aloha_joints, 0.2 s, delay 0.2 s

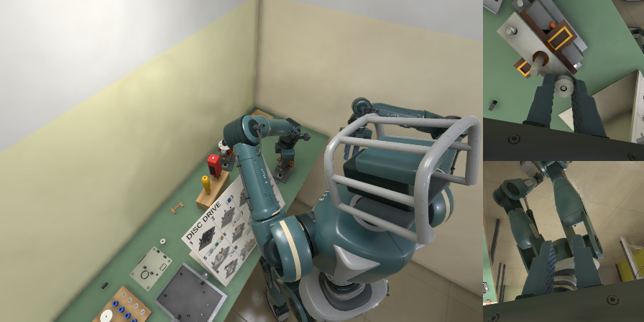R joints 101 62 -97 112 -55 100 -106, 321 -235 195, -47 18 -87, -36 -93 0, 20. L joints 124 4 -131 96 -52 55 141, 431 10 132, 0 0 -100, -97 26 0, 20. Torso joints 364. Base. Camera -100 368 958, 57 -18 -80, -31 -95 -1
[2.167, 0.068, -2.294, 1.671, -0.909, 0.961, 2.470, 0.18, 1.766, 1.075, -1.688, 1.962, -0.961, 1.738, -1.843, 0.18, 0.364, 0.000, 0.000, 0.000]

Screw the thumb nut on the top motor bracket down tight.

[2.095, 0.127, -2.200, 1.673, -1.029, 1.039, 1.922, 0.00, 1.766, 1.075, -1.688, 1.963, -0.961, 1.738, -1.842, 0.18, 0.364, 0.000, 0.000, 0.000]
